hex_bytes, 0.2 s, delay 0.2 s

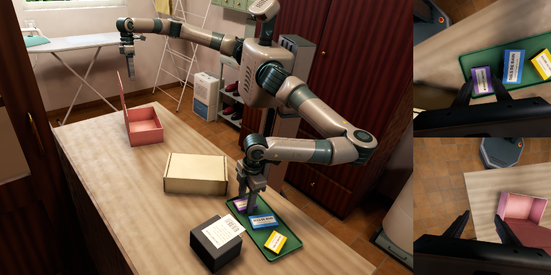R -375 564 1416, 7 99 -16, 36 -17 -92, 75. L 185 750 700, 1 100 0, 36 0 -93, 50. Base. Camera 767, 3 55 83, 100 -6 0

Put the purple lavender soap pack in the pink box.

8008008008008008006A27FB7FE755800800800A1D800800800
